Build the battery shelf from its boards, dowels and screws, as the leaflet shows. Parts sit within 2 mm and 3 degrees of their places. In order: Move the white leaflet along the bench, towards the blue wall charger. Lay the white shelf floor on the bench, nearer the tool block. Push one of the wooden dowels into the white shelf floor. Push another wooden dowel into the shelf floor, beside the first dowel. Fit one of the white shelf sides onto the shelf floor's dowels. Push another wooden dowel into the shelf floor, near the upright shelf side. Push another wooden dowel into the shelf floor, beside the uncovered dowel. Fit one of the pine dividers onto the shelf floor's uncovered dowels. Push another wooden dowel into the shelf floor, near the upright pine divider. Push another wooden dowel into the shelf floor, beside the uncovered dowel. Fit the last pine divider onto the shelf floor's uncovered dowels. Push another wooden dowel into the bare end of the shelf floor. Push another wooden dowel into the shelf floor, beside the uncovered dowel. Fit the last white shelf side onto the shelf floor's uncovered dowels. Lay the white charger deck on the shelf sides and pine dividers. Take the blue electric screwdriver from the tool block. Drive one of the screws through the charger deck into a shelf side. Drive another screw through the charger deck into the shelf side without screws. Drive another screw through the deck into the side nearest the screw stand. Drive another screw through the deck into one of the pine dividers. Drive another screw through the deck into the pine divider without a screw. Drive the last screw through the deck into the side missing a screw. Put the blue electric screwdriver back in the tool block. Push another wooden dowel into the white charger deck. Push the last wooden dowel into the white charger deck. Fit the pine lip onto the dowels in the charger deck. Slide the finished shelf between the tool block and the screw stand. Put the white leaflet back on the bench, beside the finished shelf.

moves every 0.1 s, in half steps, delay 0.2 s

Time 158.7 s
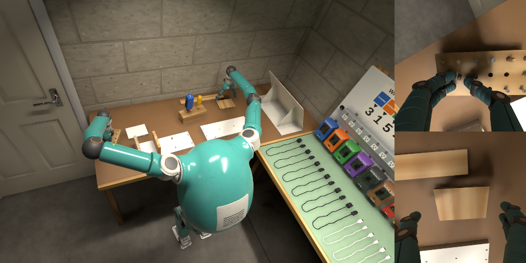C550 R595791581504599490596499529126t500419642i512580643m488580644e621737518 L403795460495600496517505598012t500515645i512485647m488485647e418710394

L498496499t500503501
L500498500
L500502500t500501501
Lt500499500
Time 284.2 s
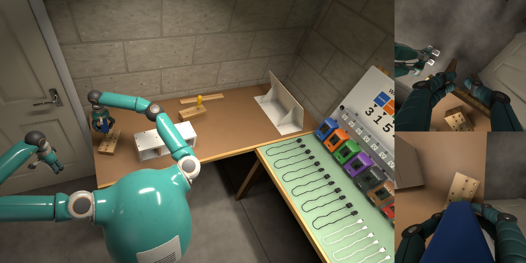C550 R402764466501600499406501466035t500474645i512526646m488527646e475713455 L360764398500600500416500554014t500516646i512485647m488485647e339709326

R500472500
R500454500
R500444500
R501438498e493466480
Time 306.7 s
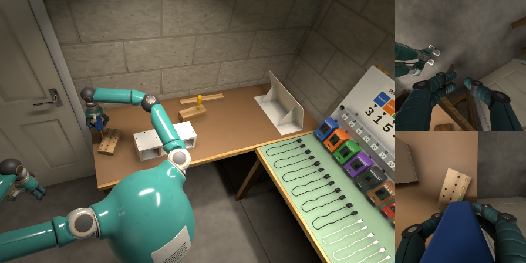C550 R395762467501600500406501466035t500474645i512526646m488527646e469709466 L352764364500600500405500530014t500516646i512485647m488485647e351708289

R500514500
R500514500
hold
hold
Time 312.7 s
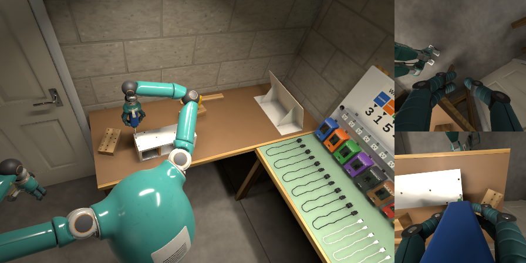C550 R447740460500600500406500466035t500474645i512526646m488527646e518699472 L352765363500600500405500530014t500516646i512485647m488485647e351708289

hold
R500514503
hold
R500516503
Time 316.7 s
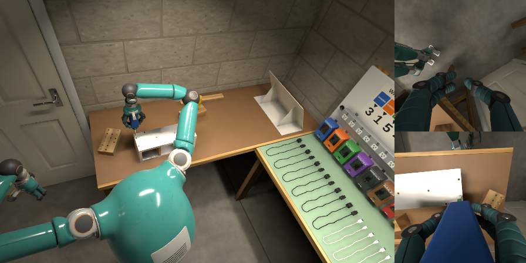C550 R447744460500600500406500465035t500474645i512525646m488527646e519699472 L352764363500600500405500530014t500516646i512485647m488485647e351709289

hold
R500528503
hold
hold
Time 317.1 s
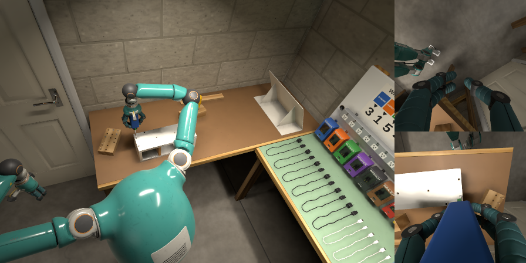C550 R447744460500600500406500465035t500474645i512525646m488527646e519699473 L352764363500600500405500530014t500516646i512485647m488485647e351709289

R500528503
hold
hold
R500528503
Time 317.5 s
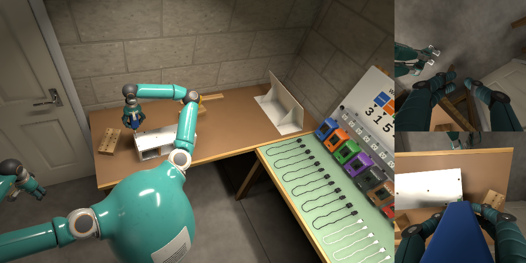C550 R447744460500600500406500465035t500474645i512525646m488527646e519699473 L353764363500600500405500530014t500516646i512485647m488485647e351709289

hold
hold
hold
hold
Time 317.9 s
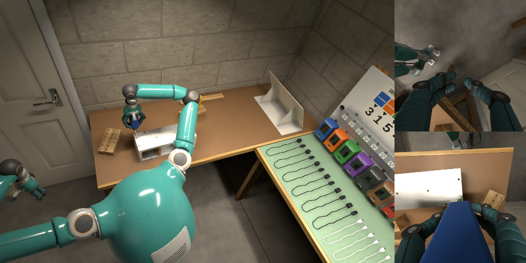C550 R447744460500600500406500465035t500474645i512525646m488527646e519700473 L353764363500600500405500530014t500516646i512485647m488485647e351709289

R500528503
hold
hold
hold
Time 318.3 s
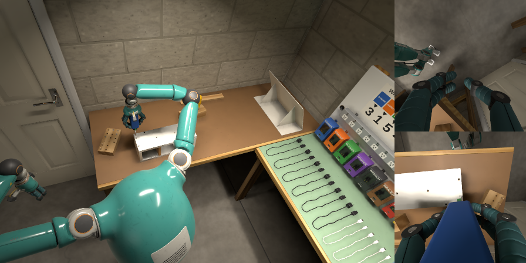C550 R447745460500600500406500465035t500474645i512525646m488527646e519700473 L353764363500600500405500530014t500516646i512485647m488485647e351709289

R500528503
hold
R501528504
hold
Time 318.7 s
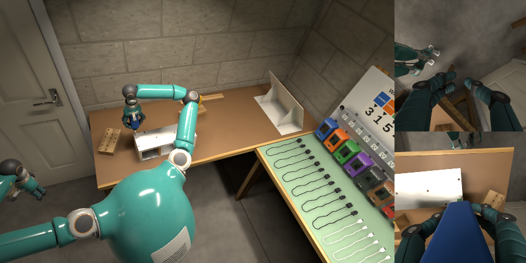C550 R447745460500600500406500465035t500474645i512525646m488527646e519700473 L353764363500600500405500530014t500516646i512485647m488485647e351709289

R500528503
R500528503
hold
R500528503
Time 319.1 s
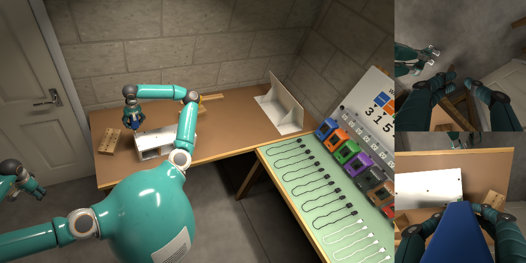C550 R447745460500600500407500465035t500474645i512525646m488527646e519700473 L353764363500600500405500530014t500516646i512485647m488485647e351709289

hold
R500528503
hold
hold
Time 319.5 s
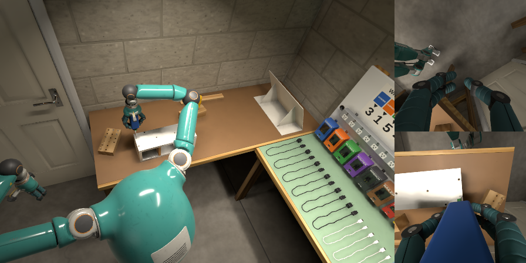C550 R447745460500600500407500464035t500474645i512525646m488527646e519700473 L353764363500600500405500530014t500516646i512485647m488485647e351709289

hold
R501528504
hold
hold
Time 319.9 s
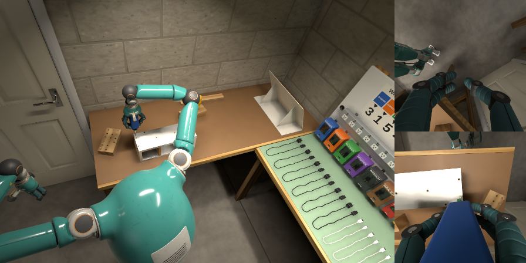C550 R447745460500600501407500464035t500474645i512525646m488527646e519700473 L353764363500600500405500530014t500516646i512485647m488485647e351709289

R500528503
hold
hold
hold
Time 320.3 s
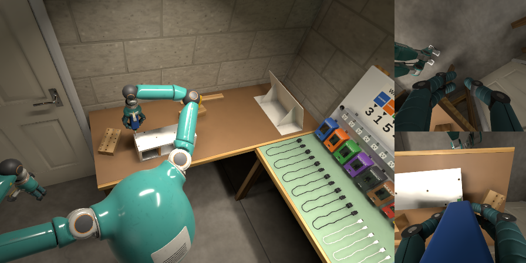C550 R447746460500600501407500464035t500474645i512525646m488527646e519700473 L353764363500600500405500530014t500516646i512485647m488485647e351709289

hold
hold
hold
hold
hold
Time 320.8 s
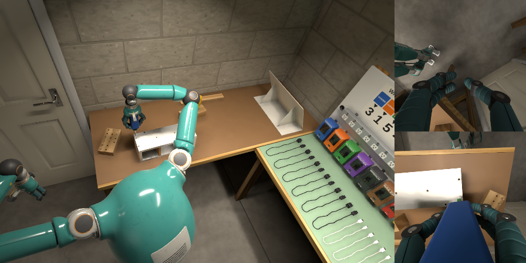C550 R447746460500600501407500464035t500474645i512525646m488527646e519700473 L353764363500600500405500530014t500516646i512485647m488485647e351709289

hold
R501516504
R501504504
R500488503
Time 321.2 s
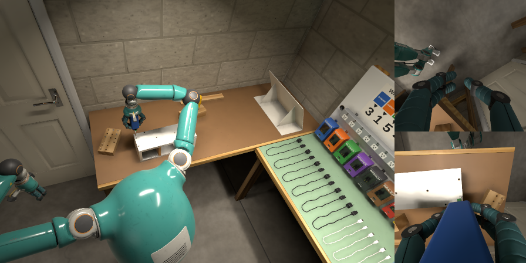C550 R447746460500600501407500464035t500474645i512525646m488527646e519700473 L353764363500600500405500530014t500516646i512485647m488485647e351709289

R501474501
R500466500
R500472500
R499486499
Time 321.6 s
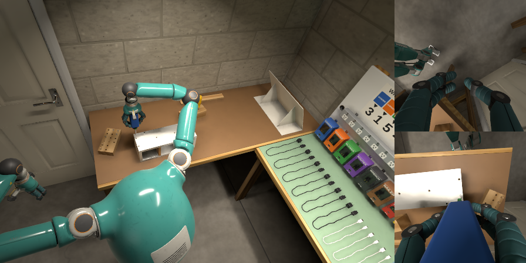C550 R447742461500600500406500466035t500474645i512526646m488527646e519699473 L352764364500600500405500530014t500516646i512485647m488485647e351709289

hold
R500498500
hold
R496498501
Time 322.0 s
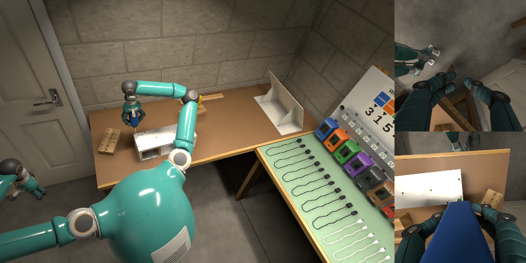C550 R447739461501600500406500466035t500474645i512526646m488527646e518698472 L352764364500600500405500530014t500516646i512485647m488485647e351709289

R475498508
R449502514
R424516523e431496501
R408532527501500499500
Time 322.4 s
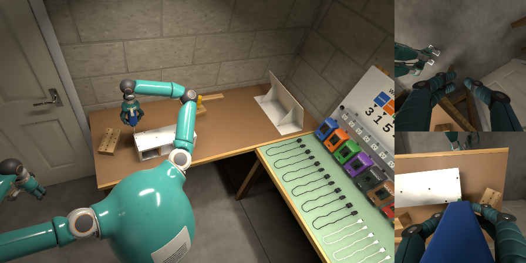C550 R441739462500600499406500466035t500474645i512526646m488527646e513698472 L353764364499600500405499530014t500516646i512485647m488485647e351709289

R404540528
R401546528
R401544528
R404544528
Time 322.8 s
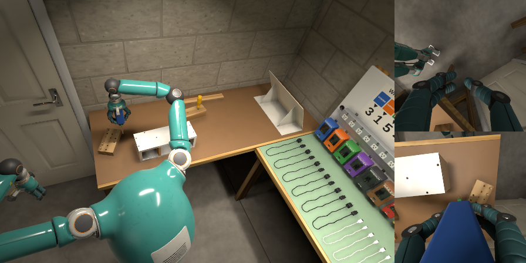C550 R421747468502600499406501466035t500474645i512526646m488527646e493701472 L352764364500600500405500530014t500516646i512485647m488485647e351708289

R407542528e411526479
R412540525e417526473
R436532518e438522477
R462524510e463516486
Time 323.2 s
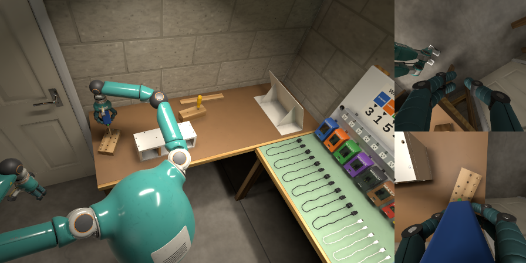C550 R401756474501600499406501466035t500474645i512526646m488527646e474707468 L352764364500600500405500530014t500516646i512485647m488485647e351709289

R483510506e484506493
hold
hold
hold
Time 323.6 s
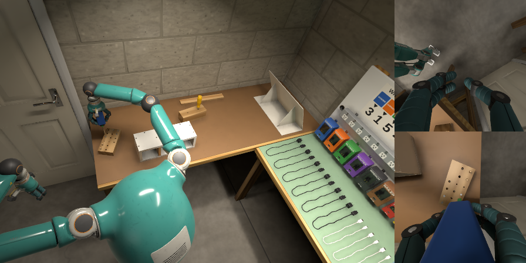C550 R396759475501600499406501466035t500474645i512526646m488527646e469709466 L352764364499600500405499530014t500516646i512485647m488485647e352709289

hold
hold
hold
R501510496
R501522493
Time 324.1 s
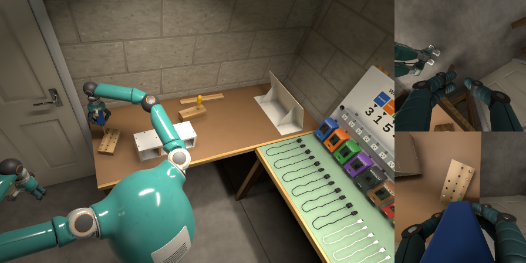C550 R396759475501600499406501466035t500474645i512526646m488527646e469709466 L352764364500600500405500530014t500516646i512485647m488485647e351709289

R500526494
R499520499
R499516499
R501518499
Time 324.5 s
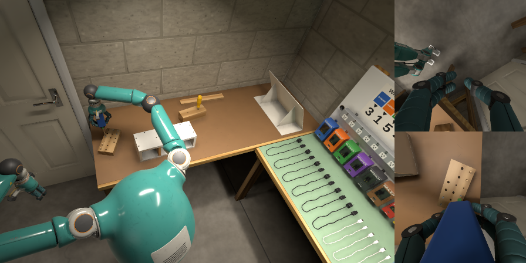C550 R396764475501600500406500467035t500474645i512526646m488527646e469711467 L352764364500600500405500530014t500516646i512485647m488485647e351709289

hold
hold
hold
hold
